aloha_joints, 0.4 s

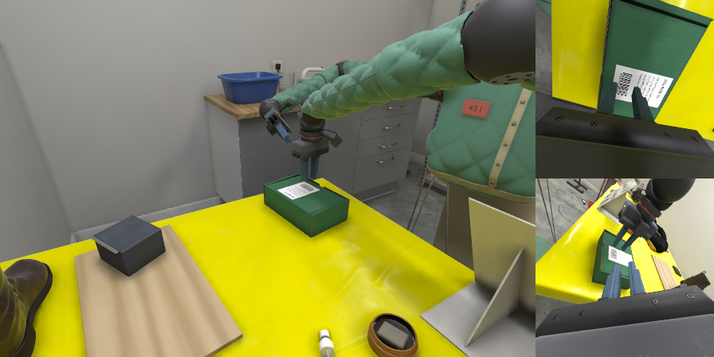R joints 97 119 -112 124 156 -60 35, 406 -532 937, 35 90 -27, 67 -4 74, 14. L joints 104 -11 -107 102 100 -67 17, 468 -355 867, 0 0 -100, 100 -5 0, 27. Torso joints 595. Base. Camera 1087 222 1267, -56 -71 -44, -78 62 -1
[1.823, -0.194, -1.876, 1.787, 1.739, -1.174, 0.290, 0.25, 1.695, 2.082, -1.953, 2.165, 2.724, -1.053, 0.615, 0.13, 0.595, 0.000, 0.000, 0.000]

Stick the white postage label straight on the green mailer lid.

[1.894, -0.090, -1.820, 1.863, 1.805, -1.219, 0.251, 0.25, 1.695, 2.081, -1.955, 2.163, 2.725, -1.054, 0.612, 0.13, 0.595, 0.000, 0.000, 0.000]
